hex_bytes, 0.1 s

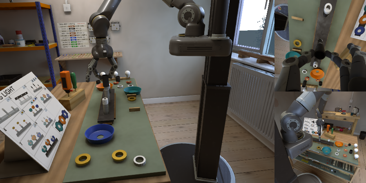R -191 272 987, 0 100 0, -97 0 -26, 29, tips 0 -28 175, 30 95 176, 0 24 177, -30 95 176. Base. Camera 476, -1 35 94, 100 3 0

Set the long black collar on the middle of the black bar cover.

7FE800862800800800E78800800800800800800800800800800800800800800800
